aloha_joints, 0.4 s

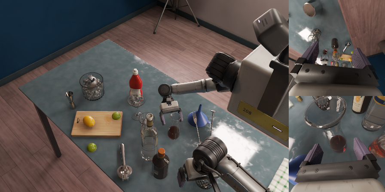R joints -43 7 50 103 94 -97 -107, 83 -416 88, 46 73 -50, 85 -53 0, 88. L joints 87 14 -77 105 89 -96 143, 443 -42 431, 1 -11 -99, 80 -60 8, 94. Torso joints 504. Base. Camera 875 146 1277, -50 -49 -72, -70 72 0
[1.516, 0.244, -1.349, 1.824, 1.556, -1.674, 2.498, 1.00, -0.753, 0.118, 0.873, 1.802, 1.632, -1.689, -1.872, 0.94, 0.504, 0.000, 0.000, 0.000]

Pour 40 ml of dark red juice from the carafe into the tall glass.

[1.516, 0.243, -1.349, 1.824, 1.556, -1.673, 2.498, 1.00, -0.730, 0.086, 0.837, 1.814, 1.625, -1.672, -1.865, 0.94, 0.504, 0.000, 0.000, 0.000]
